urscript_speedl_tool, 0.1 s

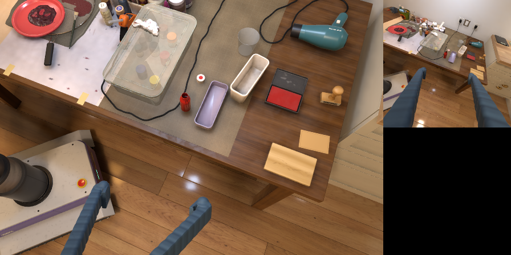R -94 618 85, 22 75 62, 97 -14 -18, 190. Camera 875, -2 93 37, 100 2 0

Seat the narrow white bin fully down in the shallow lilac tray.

speedl(in_tool([0.041, 0.024, 0.045, 0.20, -0.16, -0.55]), a=5)
rq_move(0)
